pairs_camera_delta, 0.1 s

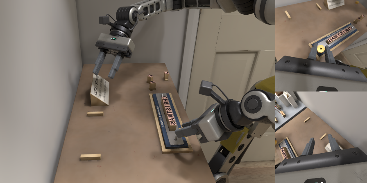R -104 -59 755, -34 91 -23, -89 -24 38, 46. L 119 99 630, -59 33 74, 63 -39 68, 25. Base. Camera 468, 2 -86 -51

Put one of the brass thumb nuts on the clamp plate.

R: position x=+0 y=+0 z=+0 | L: position x=-12 y=-3 z=+11 rotation rx=+0.1 ry=-0.2 rz=+0.1 grip=-8 | base forward=+0 left=+0 turn_left=+0.0
